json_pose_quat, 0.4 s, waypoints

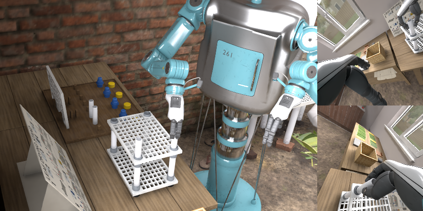R 519 -18 243, -5 1 -100, 86 51 -4, 15, tips 15 29 124, 21 59 126, 4 58 125. L 387 272 310, 0 0 -100, -100 0 0, 96, tips 15 12 123, 21 -106 124, 4 -106 125. Base. Camera 1481 524 1037, -71 -46 -53, -58 81 7
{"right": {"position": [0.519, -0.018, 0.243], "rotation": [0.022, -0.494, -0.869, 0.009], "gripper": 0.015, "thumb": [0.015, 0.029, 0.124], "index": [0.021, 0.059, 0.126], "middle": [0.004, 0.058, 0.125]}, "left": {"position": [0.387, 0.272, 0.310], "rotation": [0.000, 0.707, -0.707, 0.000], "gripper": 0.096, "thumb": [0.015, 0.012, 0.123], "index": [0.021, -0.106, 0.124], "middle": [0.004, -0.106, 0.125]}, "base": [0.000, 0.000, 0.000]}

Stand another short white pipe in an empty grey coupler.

{"right": {"position": [0.519, -0.018, 0.233], "gripper": 0.000, "thumb": [0.015, 0.034, 0.123], "index": [0.021, 0.055, 0.124], "middle": [0.005, 0.057, 0.125]}}
